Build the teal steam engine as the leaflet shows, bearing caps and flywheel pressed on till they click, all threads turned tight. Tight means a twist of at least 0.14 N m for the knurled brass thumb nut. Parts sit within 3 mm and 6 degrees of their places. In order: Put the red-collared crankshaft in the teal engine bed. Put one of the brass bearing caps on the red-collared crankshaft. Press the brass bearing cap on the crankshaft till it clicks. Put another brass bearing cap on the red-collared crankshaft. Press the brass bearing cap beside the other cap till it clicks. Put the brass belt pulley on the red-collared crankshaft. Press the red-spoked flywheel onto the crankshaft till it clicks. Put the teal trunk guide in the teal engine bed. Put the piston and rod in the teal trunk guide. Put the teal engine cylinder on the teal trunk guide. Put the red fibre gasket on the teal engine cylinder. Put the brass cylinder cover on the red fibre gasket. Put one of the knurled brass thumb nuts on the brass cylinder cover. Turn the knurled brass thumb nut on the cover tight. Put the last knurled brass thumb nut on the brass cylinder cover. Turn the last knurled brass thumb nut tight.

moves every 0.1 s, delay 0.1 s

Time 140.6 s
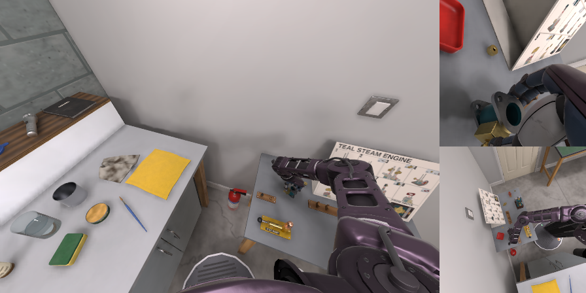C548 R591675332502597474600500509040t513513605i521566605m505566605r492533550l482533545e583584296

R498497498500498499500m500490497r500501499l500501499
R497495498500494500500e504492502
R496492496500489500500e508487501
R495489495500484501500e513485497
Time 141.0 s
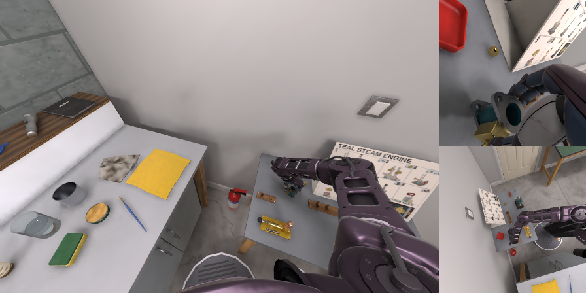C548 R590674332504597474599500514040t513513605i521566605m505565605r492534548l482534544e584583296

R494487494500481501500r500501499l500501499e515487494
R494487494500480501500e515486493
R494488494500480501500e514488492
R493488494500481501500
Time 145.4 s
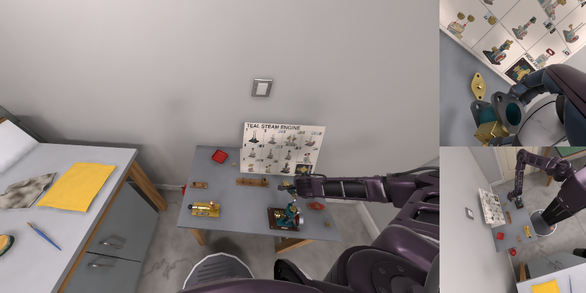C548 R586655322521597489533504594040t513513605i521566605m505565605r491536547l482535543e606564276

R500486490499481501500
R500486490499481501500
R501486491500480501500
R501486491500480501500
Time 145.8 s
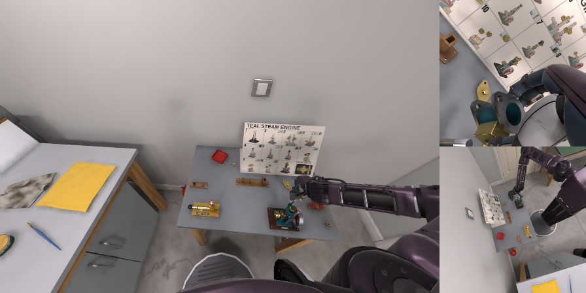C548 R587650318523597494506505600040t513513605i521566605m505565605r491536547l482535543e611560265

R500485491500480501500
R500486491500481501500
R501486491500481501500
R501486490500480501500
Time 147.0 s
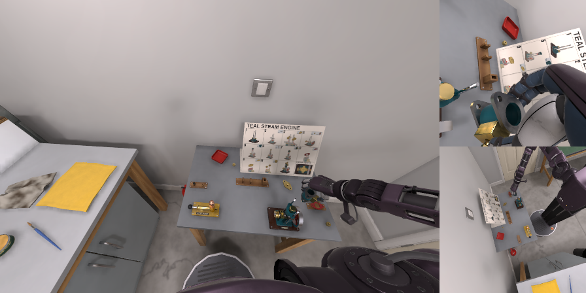C548 R588634308518598510433504574040t513513605i521566605m505565605r491536547l482535543e615543246

R499495496500492500500
R497495496500491500500e487470536
R493494495500487500500e483471540
R490494493499483501500e482476538
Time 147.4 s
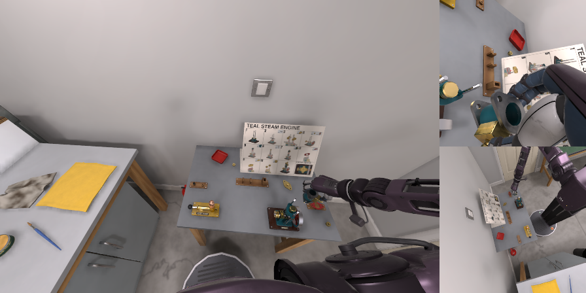C548 R588633307516598513424504565040t513513605i521566605m505565605r491536547l482535543e611532255

R488494492499480501500e483481532
R489494491499480501500e485487527
R488495491499480501500
R487496491499480501500
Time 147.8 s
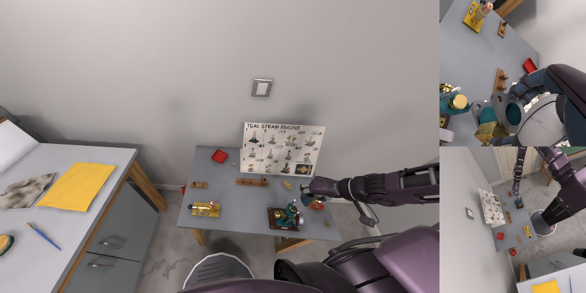C548 R584630304511598516409503542040t513513605i521566605m505565605r491536547l482535543e605524267

R486496492499480501500
R486497493499481501500
R488504495500484500500
R491510496500488500500i497486497m501491498
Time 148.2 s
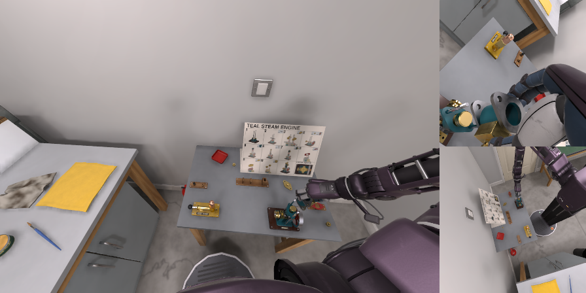C548 R579629302505598517401502516040t513513605i521566605m505565605r491536547l482535543e601521275

R495509497
R498503498500498500500
hold
hold
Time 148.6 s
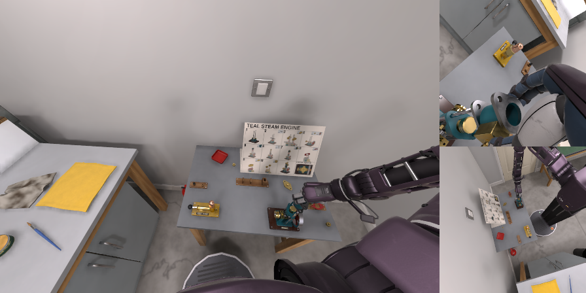C548 R577633301504598518400502508040t513513605i520566605m505565605r491536547l482535543e601525277

R499499500500500500500
R499499500
R499500500
R499503501499500500500
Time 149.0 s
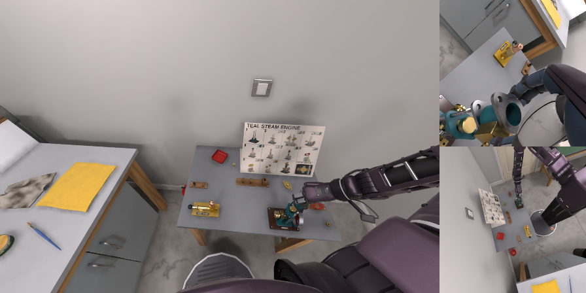C548 R577633301504598518400502508040t513513605i520566605m505565605r491536547l482535543e601524277

R499504501
R498504500
R498503500500501500500
R499504499
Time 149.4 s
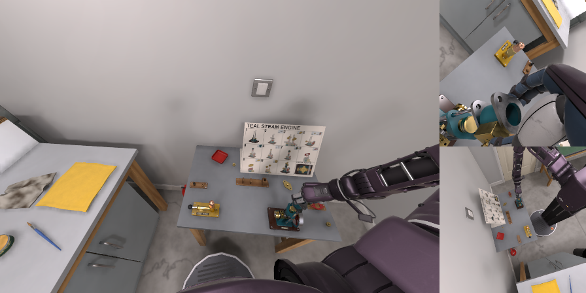C548 R577635301503598517400502508040t513513605i520566605m505565605r491536547l482535543e601526278

hold
hold
R499499500
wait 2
R499505500
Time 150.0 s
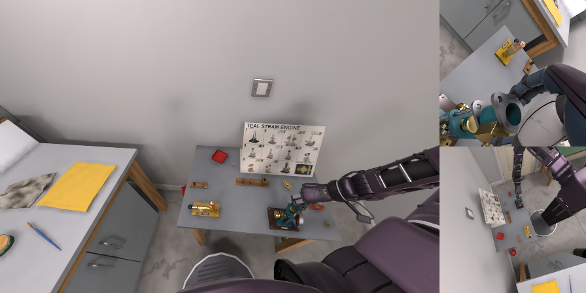C548 R577636301504598517400502509040t513513605i520566605m505565605r491536547l482535543e602528278

R499512500
R499516499
R499516499
R498515499
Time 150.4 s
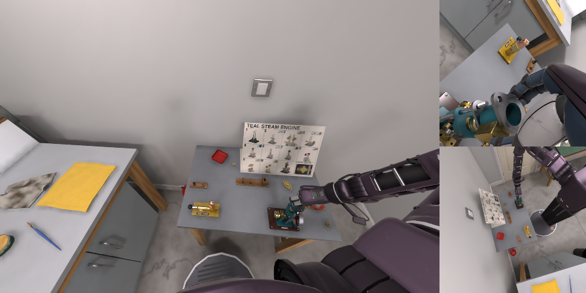C548 R577641301503598517400502509040t513513605i520566605m506565605r491536547l482535543e603532278

R498515500
R498514500
R499513500
R499510499
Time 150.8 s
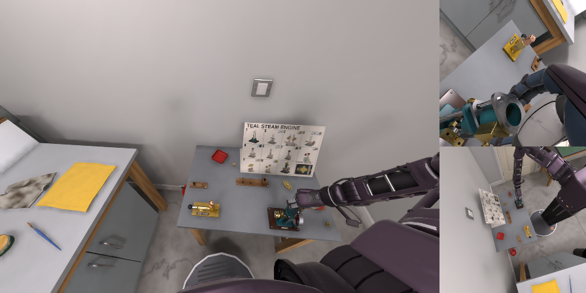C548 R577647301504599517400502509040t513513605i520566605m506565605r491536547l482535543e605539278

R499507499
hold
hold
hold
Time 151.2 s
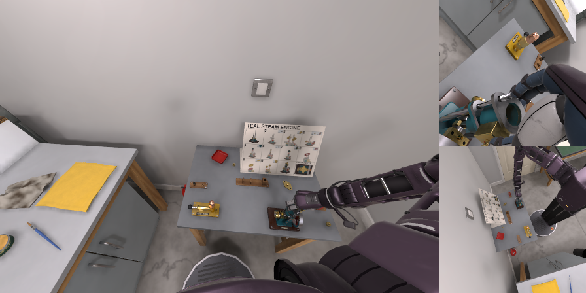C548 R577650301504598517400502509041t513512605i520566605m506565605r491536547l482535543e606542278

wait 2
R499500500t500512498i499493499m500495499
Rt501500500i500499500m500499500
Rt500498500i500502500m500502500
Rt500496500i500504500m500505500
Rt500493500i500509500m500509500r500500501l500500501
Rm500507500r500497503l501498502
Rt500496500i500503500m500504500r500498505l500498504
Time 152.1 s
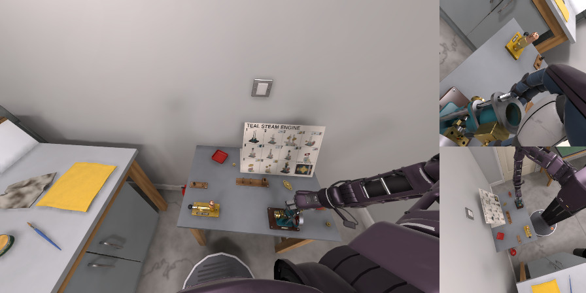C548 R577650301504598517400502509050t513508605i520571605m505570605r491536547l482535543e606542278

Rt499500500r500499503l500499503
R499494499r500500502l500500502
R499484499m500499500r500500502l500501503
R498472497
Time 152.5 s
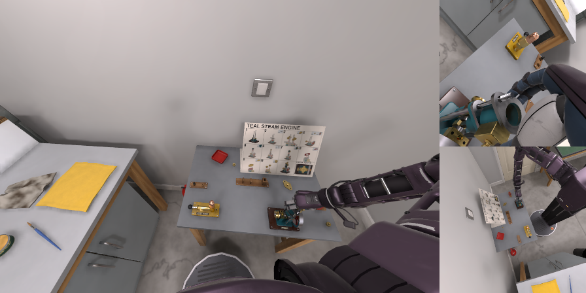C548 R577650301504599517400502509057t513505605i520574605m505574605r491534551l481533546e606542278

R498464493r500500502l501500501e491463499
R498468492r500500502l501500501
R499482495
Rr500500502l500500501
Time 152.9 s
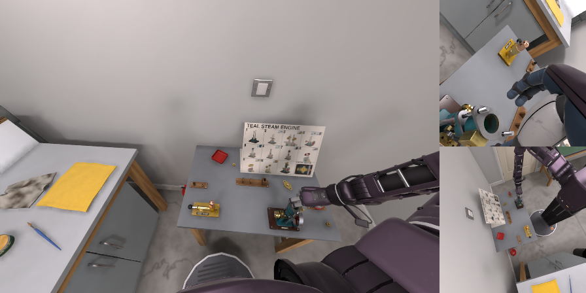C548 R577637299504598517400502509056t512505605i520574605m505573605r491534554l482533549e603529277

hold
Rl500499501
hold
hold
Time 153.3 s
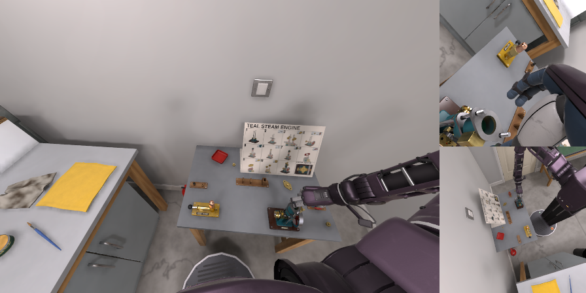C548 R577636299504598517400502509056t512505605i520574605m505573605r491533556l482533550e602528277

R498500500
R497500500
hold
hold
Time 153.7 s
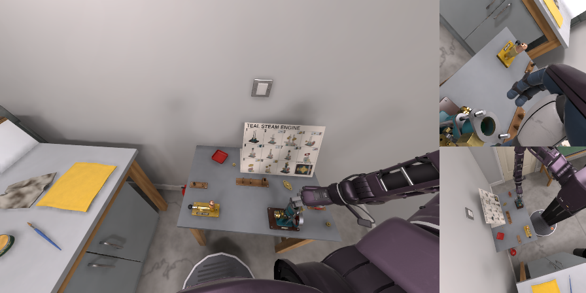C548 R576636299504598517400502509056t512505605i520574605m505573605r491533556l482533550e602528277

hold
Ri499501500
Rt500496500i498504500m499490497
Rt500491500i495510500m499471483
Rt500487499i494513499m499467468
Rt501488498i495510498m500476465
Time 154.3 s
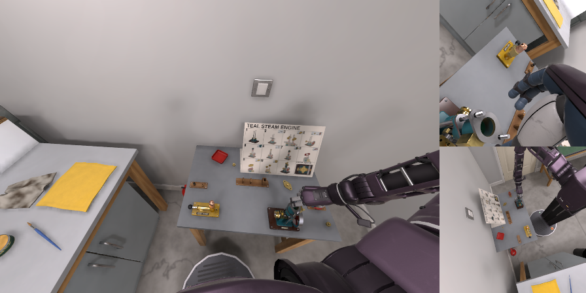C548 R576636299504598517400502509056t512501605i518579606m505561601r491533556l482533550e602528277

Ri498505499m500492476
Rt500497499i498501499m501497491
Rt500499500i499502499m501499495
hold
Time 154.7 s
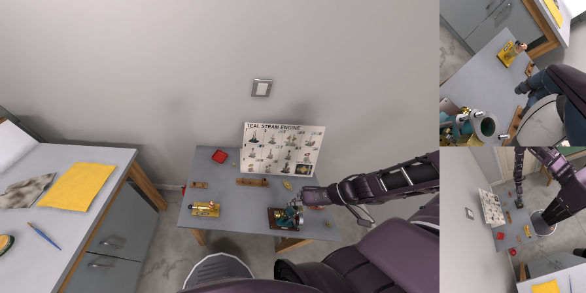C548 R576636299504598517400502509060t513490603i513588604m505538566r491533556l482533550e603528277

Rm500500497
hold
R502500502500502500500t500508501i500490499
R507500506499506501500t500511496i500482490
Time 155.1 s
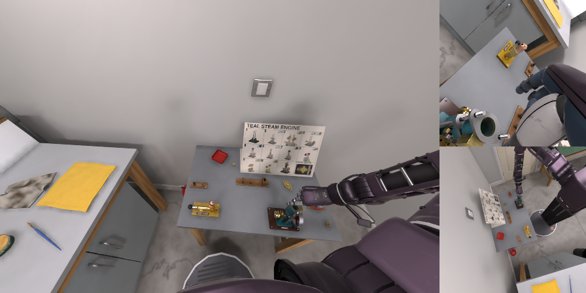C548 R576636299504598517400502509060t513490603i513589604m505537563r491533556l482533550e603528277

R513500511499512501500t500511495i500483488
R518502515499516501500t500512488i500492490
R521506516499519502500t500506492i500498495
R521511513499520502500t500505493
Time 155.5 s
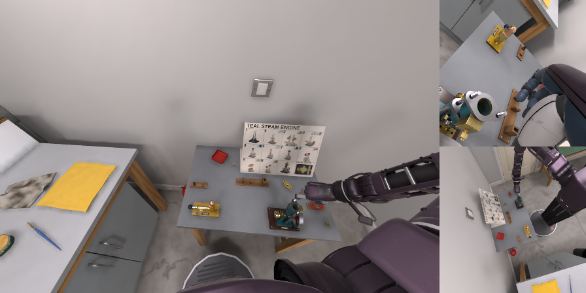C548 R583637304505599515403501526035t513506596i513570593m505537563r491533556l482533550e603529276

R520516509499520502500t500502500i501497499
R520520507499520502500t500510500i501491498m500500498r500501498l501500498
R520522506499520502500t500502498i500499500m500499500r500501500l501500500
R519523506499521501500i500503500
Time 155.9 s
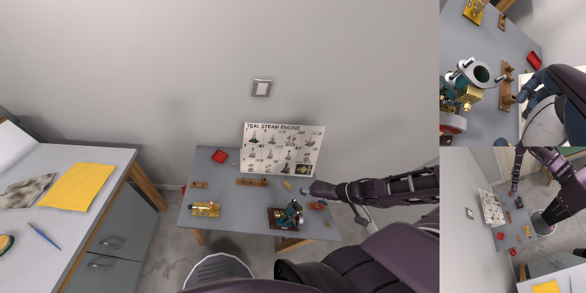C548 R591644307505599511415498552025t513512594i514564590m505537562r491534555l482533549e607537272

R519524505499520501500i499506501m500500501r500500501l500500501
R518523505499520501500
R519523505499520502500
R518523506499520502500
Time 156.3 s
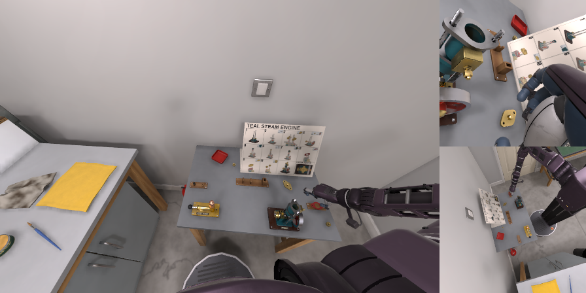C548 R599654310505600508433498574030t513510591i513569591m505537563r492534556l482533550e611548266

R520523505499520501500
R522522505499521501500
R520522507500520501500
R518524507499520502500
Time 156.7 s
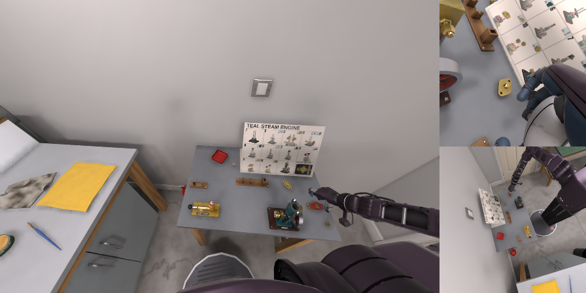C548 R608663312504600505456498590030t513510591i513569591m505537563r492534556l482533550e614563255

R518524506499520502500
R518523506499520501500
R519523505499520501500
R519523506499520501500
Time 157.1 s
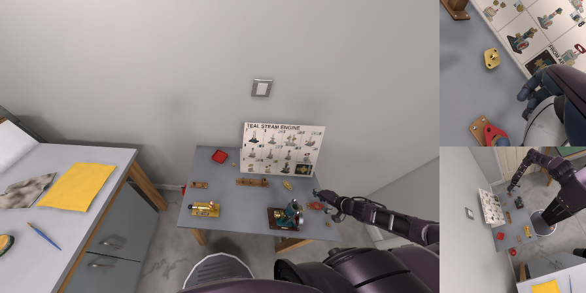C548 R616673314502600502483498599030t513510591i513569591m505537563r492534556l482533550e611575253

R517520505499519501500
R514516504499515501500
R509511502499510501500
hold
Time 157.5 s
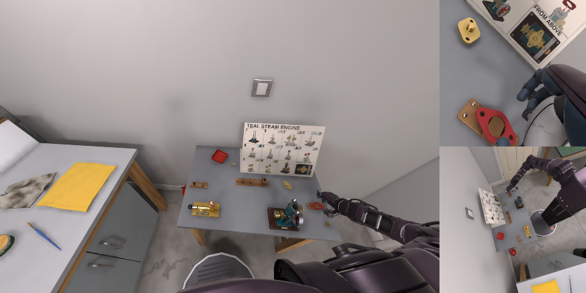C548 R623681316500600500507500600030t513510591i513569591m505537563r492534556l482533550e607584255

hold
R499499500
hold
R499499500
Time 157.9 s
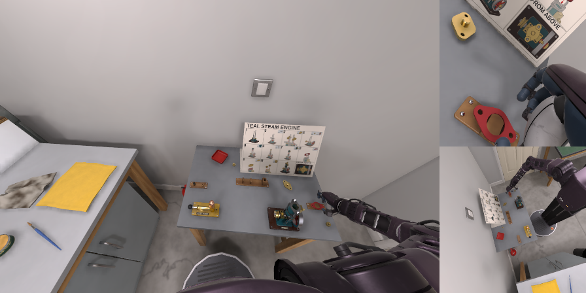C548 R623682316500600500509500600030t513510591i513569591m505537563r492534556l482533550e607585256

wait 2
R500499499
hold
R500499499
hold
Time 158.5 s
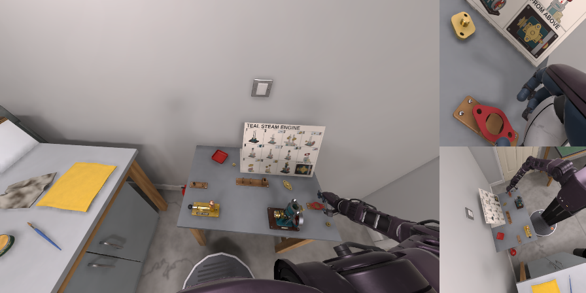C548 R624682316500600500509500600030t513510591i513569591m505537563r492534556l482533550e607585256

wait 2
R498506500
R498514500
R497518501
R497517501501500499500
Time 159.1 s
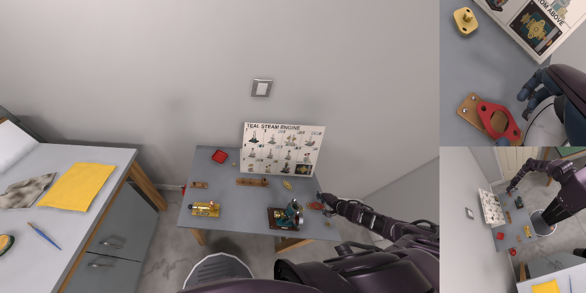C548 R624686316500600500509500600030t513510591i513569591m505537563r492534556l482533550e605588257

R497510500
hold
hold
R499499500t500503500i501495500
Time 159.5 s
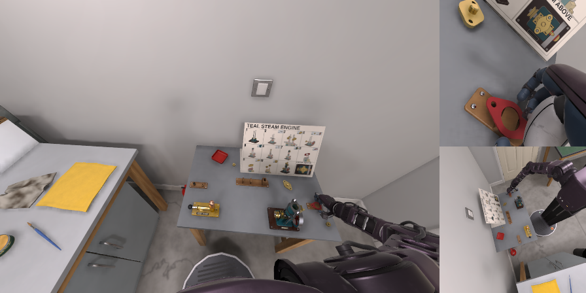C548 R623689316500600501509499600030t513510591i513569591m505537563r492534556l482533550e602593258

Rt500505500
Ri500495500
Rt500504500i500495500
Rt501503500i501495500
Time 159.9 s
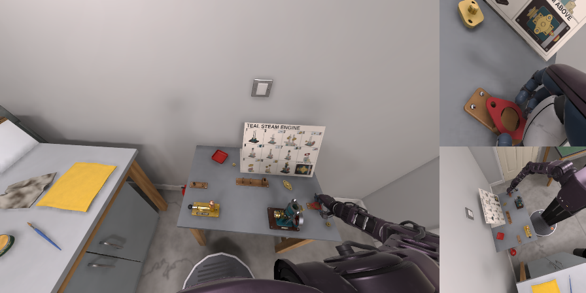C548 R623689316500600501509499600023t513514591i513564591m505537563r492534556l482533550e602593258

Ri501495500
Rt500499500i500499500
Rt499500499i500498499m500500499r500500499l500500499
Rt499501499i500498499m500500497r500500497l500500498
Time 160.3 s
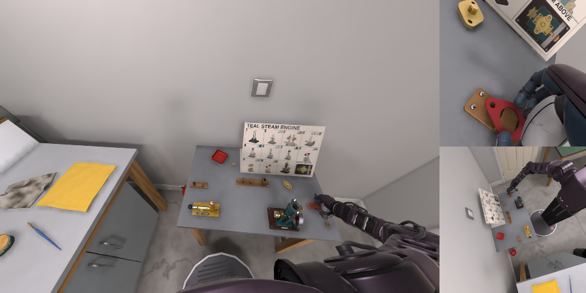C548 R623689316500600501509499600021t514515591i514561591m505537563r492534556l482533550e602593258

Rt500503499i500496499
Rm500500497l501500498
R499495500m500500497r500500498l501500498
R499490500r500500498
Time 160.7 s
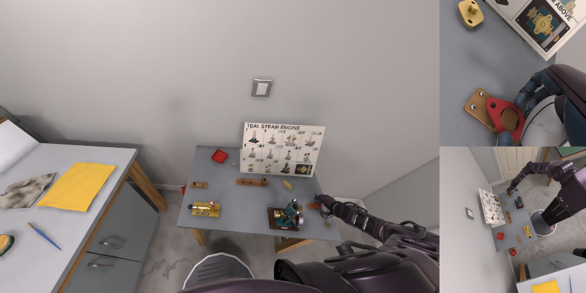C548 R623689316500600501509499600020t513516591i514561591m505537559r492534553l482533548e602593258

R500487499m500500497r500500498l500500498
R499487499
R499487499
R499488500
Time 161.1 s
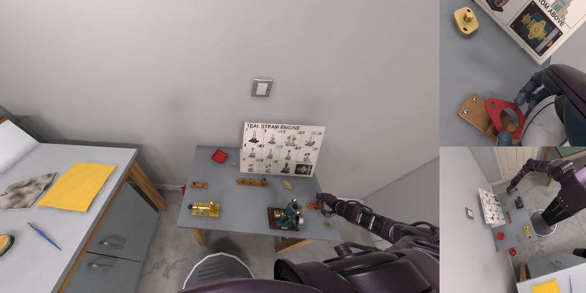C548 R623684316501600501509499600020t514516591i514561592m505537556r492534551l482533546e605588257

R498492500i501495499r500501499l500501499
hold
hold
R499499500
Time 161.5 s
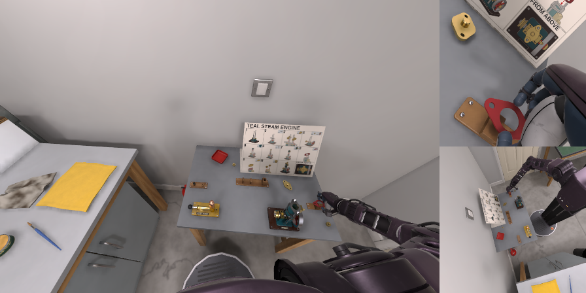C548 R623682316500600501509499600020t514516591i514561592m505537556r492535550l482534545e607585256

hold
R497496499500497500500
R492491499500493500500
R487485498499488500500
R483480496499484500500
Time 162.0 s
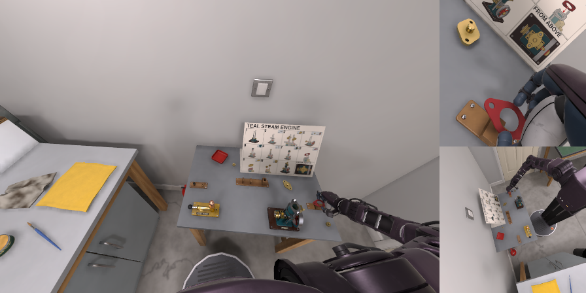C548 R621680316500600501503499600020t514516591i514561592m505537556r492535550l482534545e607584255

R480476496499481500500
R479475495500480501500
R479475496500480501500
R479475495499479501500
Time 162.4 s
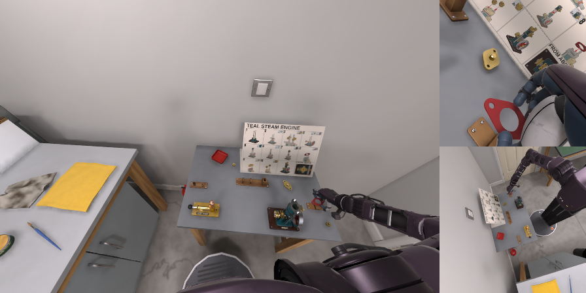C548 R614671315500600500477500597020t514516591i514561592m505537556r492535550l482534545e611574256

R479476495499480501500
R479476494499480501500
R479476493500480500500
R479476493500480500500
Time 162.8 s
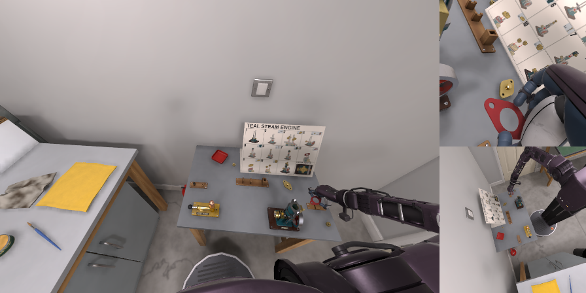C548 R606661313500600499450501587020t514516591i514561592m505537556r492535550l482534545e613563258

R479477492499480501500
R480477492499480501500
R480477491499480501500
R479478490499480500500
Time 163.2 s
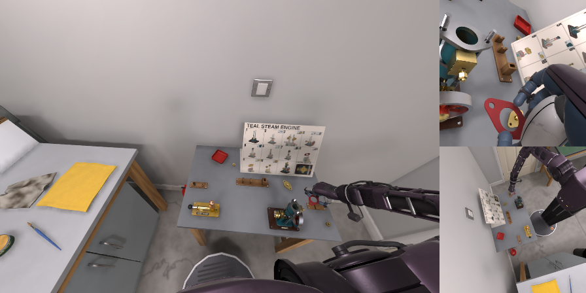C548 R598652310500600499428501570020t514516591i514561592m505537556r492535550l482534545e613554259

R479478489499480500500
R479478489499479501500
R479479489500480501500
R478481490500480501500
